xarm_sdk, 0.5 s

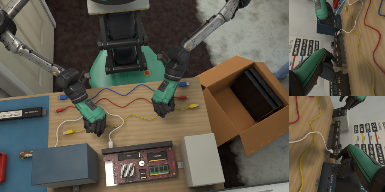R 634 -142 99, 60 -25 -76, 45 89 6, 14, tips 15 27 124, 15 68 126, 6 44 74, -10 40 66, -21 39 59. L 595 138 111, 54 25 -80, -49 87 -5, 15, tips 15 -26 124, 15 -68 125, 7 -43 74, -10 -40 66, -21 -39 60. Base. Camera 883 12 1004, -37 5 -93, 13 99 0
right.set_servo_cartesian([634.5, -141.6, 99.4, 175.2, 40.2, 149.9])
right.set_gripper_position(125)
right.move_thumb(14.8, 26.6, 124.1)
right.move_index(15.0, 67.9, 125.8)
right.move_middle(6.1, 43.5, 74.2)
right.move_ring(-9.8, 40.3, 65.9)
right.move_little(-21.0, 39.3, 59.5)
left.set_servo_cartesian([595.4, 137.6, 111.4, -176.2, 36.4, -148.6])
left.set_gripper_position(135)
left.move_thumb(15.1, -25.6, 124.4)
left.move_index(14.9, -68.4, 125.4)
left.move_middle(6.7, -43.4, 74.0)
left.move_ring(-9.7, -40.1, 65.6)
left.move_little(-21.4, -38.9, 59.5)
base.move(0.0, 0.0, 0.0)

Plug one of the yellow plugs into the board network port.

right.set_servo_cartesian([620.2, -180.5, 91.2, 175.0, 38.6, 127.9])
right.set_gripper_position(121)
right.move_thumb(15.0, 26.7, 124.9)
right.move_index(14.8, 67.5, 125.8)
right.move_middle(5.7, 43.1, 74.1)
right.move_ring(-9.9, 40.4, 65.4)
right.move_little(-21.0, 39.8, 58.9)
left.set_servo_cartesian([575.8, 178.0, 108.6, -175.7, 36.4, -126.2])
left.set_gripper_position(134)
left.move_thumb(15.0, -24.8, 124.5)
left.move_index(14.5, -68.6, 125.0)
left.move_middle(6.6, -43.5, 74.2)
left.move_ring(-9.7, -40.5, 65.2)
left.move_little(-21.2, -38.9, 59.5)
